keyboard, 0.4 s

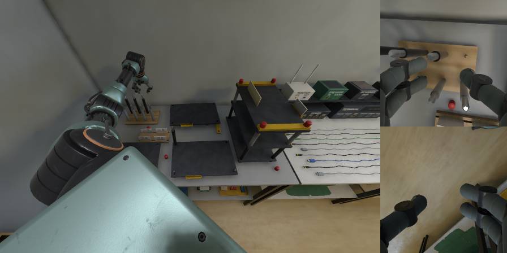R 345 730 -137, 17 98 -2, -61 13 78, 36, tips 0 -27 145, 12 26 147, -12 26 147. L -303 512 729, -16 94 29, 99 16 5, 35, tips 0 27 145, 12 -26 147, -12 -26 146. Base. Head 40 50. Camera 1542, 0 77 64, 100 0 0

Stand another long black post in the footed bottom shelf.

L> a19 f9 w16 i3 q13 l4
